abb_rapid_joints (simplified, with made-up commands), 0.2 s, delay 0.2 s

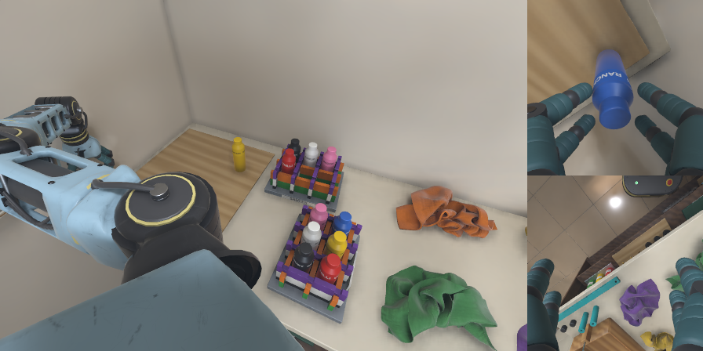R joints -8 127 23 119 -53 82 127, 377 -284 1231, 0 0 -100, 0 100 0, 112, tips 19 -66 131, 19 66 131, -19 66 131, -19 -66 131. L joints 88 137 -107 57 -84 66 100, -116 777 1017, -8 17 -98, -100 0 8, 42, tips 19 29 131, 19 -29 131, -19 -29 131, -19 29 131. Torso joints 819. Base. Head 62 45. Camera 88 73 1522, 33 62 -71, 88 -47 0
T_ROB_R: MoveAbsJ [-8.4,126.5,23.1,119.1,-52.6,82.4,126.9], v10, fine, tool0;
T_ROB_R: g_MoveTo 111.7;
T_ROB_R: Set_thumb [18.6,-65.9,131.2];
T_ROB_R: Set_index [18.6,65.7,131.2];
T_ROB_R: Set_middle [-18.6,65.7,131.2];
T_ROB_R: Set_ring [-18.6,-65.7,131.2];
T_ROB_L: MoveAbsJ [87.6,136.8,-107.5,56.7,-84.4,66.3,99.9], v10, fine, tool0;
T_ROB_L: g_MoveTo 41.6;
T_ROB_L: Set_thumb [19.0,28.7,131.5];
T_ROB_L: Set_index [18.6,-29.1,130.8];
T_ROB_L: Set_middle [-18.6,-28.8,131.4];
T_ROB_L: Set_ring [-18.6,28.9,131.0];
Set_torso [819.1];
Set_base [0.0,0.0,0.0];
Set_head [62.0,45.0];

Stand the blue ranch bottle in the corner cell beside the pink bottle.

T_ROB_L: MoveAbsJ [91.0,135.7,-111.6,54.7,-84.6,63.7,100.3], v100, fine, tool0;
T_ROB_L: g_MoveTo 41.8;
T_ROB_L: Set_index [18.6,-29.7,130.7];
T_ROB_L: Set_middle [-18.6,-28.7,131.5];
T_ROB_L: Set_ring [-18.6,29.3,130.8];
Set_base [-0.1,0.1,0.0];
